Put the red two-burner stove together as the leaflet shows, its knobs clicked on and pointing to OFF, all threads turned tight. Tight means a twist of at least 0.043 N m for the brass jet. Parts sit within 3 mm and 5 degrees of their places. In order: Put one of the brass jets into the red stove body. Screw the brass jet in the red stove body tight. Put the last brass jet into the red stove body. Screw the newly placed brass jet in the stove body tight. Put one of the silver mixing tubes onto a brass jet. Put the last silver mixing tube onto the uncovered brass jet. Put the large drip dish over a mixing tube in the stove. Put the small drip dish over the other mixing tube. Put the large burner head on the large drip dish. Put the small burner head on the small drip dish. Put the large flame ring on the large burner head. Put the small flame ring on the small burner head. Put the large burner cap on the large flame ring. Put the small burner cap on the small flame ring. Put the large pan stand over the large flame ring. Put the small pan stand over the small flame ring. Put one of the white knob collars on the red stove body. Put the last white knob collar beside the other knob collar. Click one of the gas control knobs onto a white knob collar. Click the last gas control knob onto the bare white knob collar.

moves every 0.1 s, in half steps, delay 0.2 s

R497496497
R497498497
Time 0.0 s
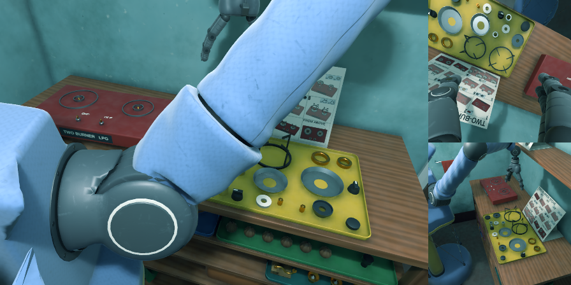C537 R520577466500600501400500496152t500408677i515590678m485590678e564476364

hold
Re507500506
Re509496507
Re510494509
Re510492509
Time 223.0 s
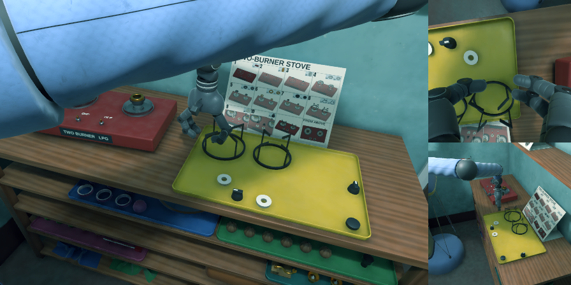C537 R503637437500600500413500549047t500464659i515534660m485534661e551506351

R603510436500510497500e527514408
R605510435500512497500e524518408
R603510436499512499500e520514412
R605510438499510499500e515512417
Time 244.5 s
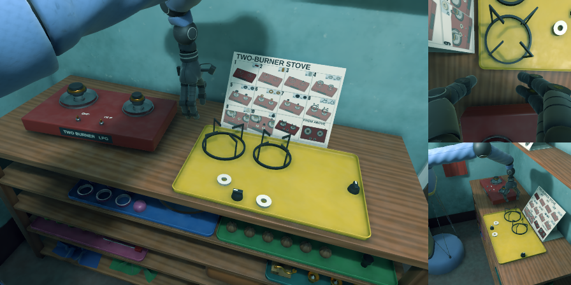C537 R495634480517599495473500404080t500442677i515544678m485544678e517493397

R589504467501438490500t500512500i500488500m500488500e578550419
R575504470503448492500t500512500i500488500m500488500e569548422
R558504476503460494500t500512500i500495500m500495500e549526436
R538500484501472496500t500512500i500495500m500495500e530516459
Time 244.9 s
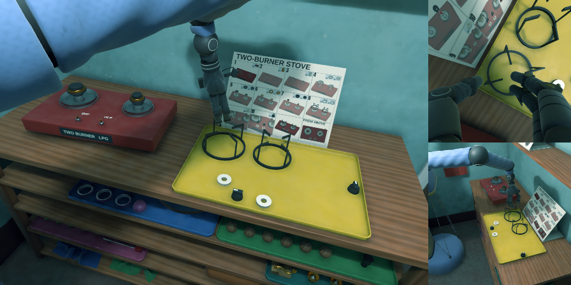C537 R516636473524597505521500402052t500455677i515530678m485530678e533500381

R523498492501482496500t500513500i500497500m500496500e523520469
R513500493501488499500t500502500i500499500m500499500e518524476
R508500494501492499500t500503499i500495499m500495499e514526483
Rt500504500i500499500m500499500
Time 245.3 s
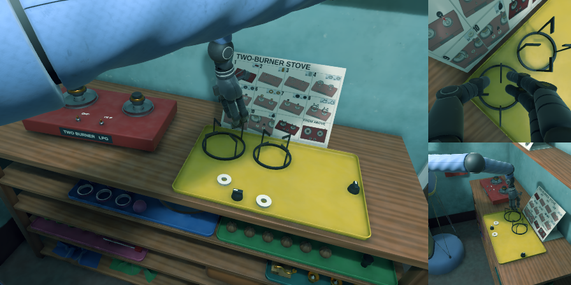C537 R526637470525596512543500410029t500471677i515522678m485522678e541504370

R499496499t500504499i500498499m500498499
Rt500507498i500495499m500495499
Rt500501500i500499500m500499500
Rt500504499i500498499m500498499
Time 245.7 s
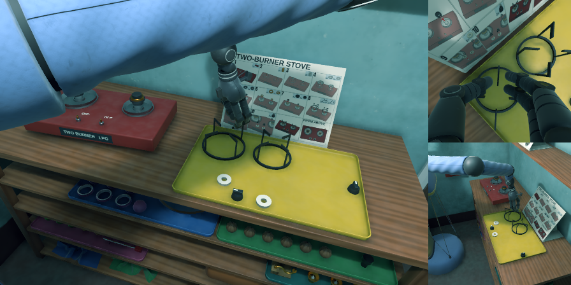C537 R528637469525596513546500411022t500475676i515520678m485520678e543506368

Rt500500501i500503501m500503501
Rm500503501
hold
R499500499
R503512503
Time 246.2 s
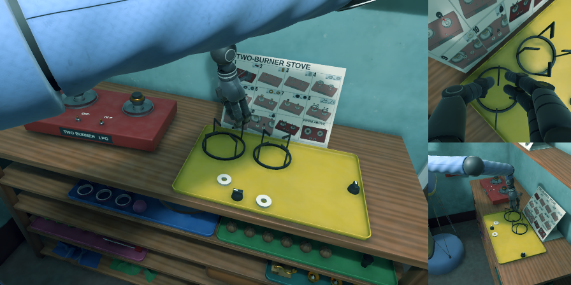C537 R528637469525596513546500411019t500478676i515519678m485519678e543506368

R506526506499502501500
R503530506
R500526503
R497514497
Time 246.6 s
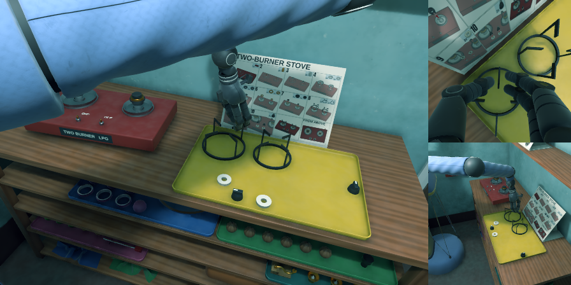C537 R529642470524596512545499411019t500478676i515520678m485520678e543509369

R497502497
hold
hold
Rt500504500i500496500m500496500
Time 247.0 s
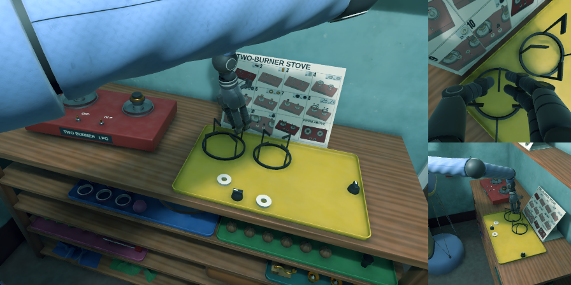C537 R529645470525596512545500411019t500478676i515520678m485520678e542511370

Ri500495500m500495500
Rt500504500i500495500m500495500
Rt500504500i500495500m500495500
Rt500504500i500495500m500495500
Rt500504500i500495500m500495500
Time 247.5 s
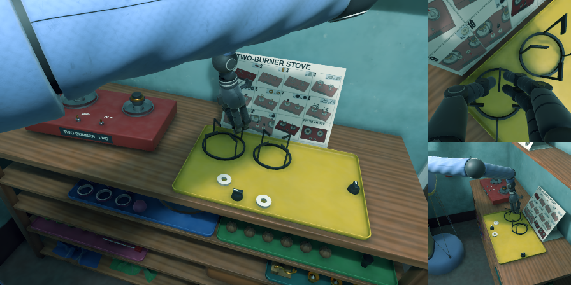C537 R529645470525596512545500411011t500482676i515516678m485516678e542511370

Rt500504500i500495500m500495500
Rt500504500i500495500m500495500
Rt500503499i500497499m500496499
Rt500511494i500491495m500490495
Rt500519490i500485492m500484492
